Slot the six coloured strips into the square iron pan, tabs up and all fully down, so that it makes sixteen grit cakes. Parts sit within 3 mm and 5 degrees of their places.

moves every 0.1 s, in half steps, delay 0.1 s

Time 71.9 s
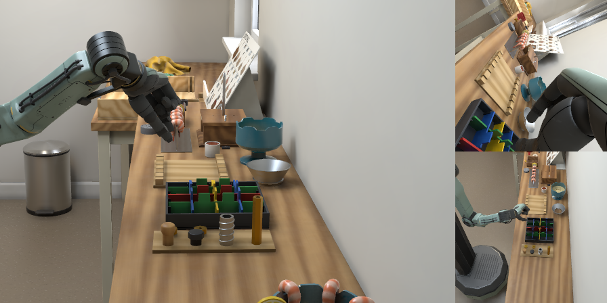C516 R467600646549586515502481598015t520532648i520580650m508552589r487548579e371597627

hold
hold
hold
hold
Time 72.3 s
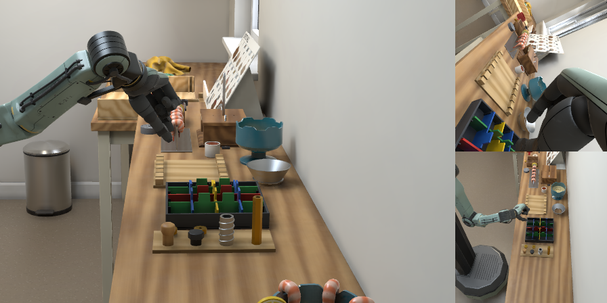C516 R467600646549586515503481598015t520532648i520580650m508552589r487548579e372597627

hold
hold
hold
hold
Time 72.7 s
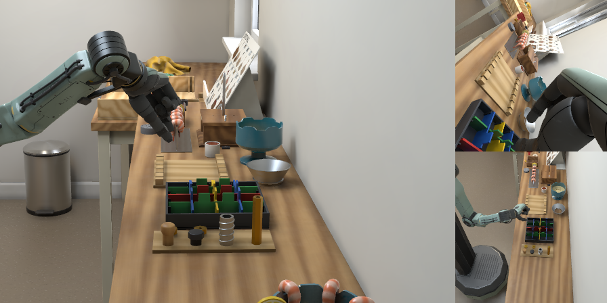C516 R467600646549586515503481598015t520532648i520580650m508552589r487548579e372597627

done
